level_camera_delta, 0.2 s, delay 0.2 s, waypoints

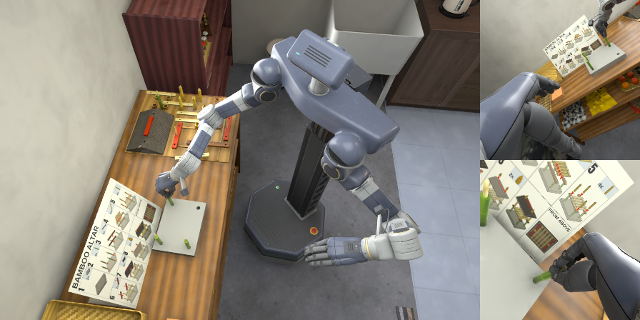R -304 1244 604, -1 100 0, -99 -1 -14, 0, tips 16 43 124, 23 50 125, 6 48 124, -10 41 59, -22 40 54. L 258 979 279, -24 97 2, 97 24 -6, 96, tips 15 12 123, 21 -106 124, 4 -106 125, -13 -107 122, -28 -104 102. Base. Camera 1374, 0 85 53, 100 0 0

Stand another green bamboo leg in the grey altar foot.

R502512500500500499500t499504499i499498499m500500500r500500500l500500500 L499500500499500500500 B500500500
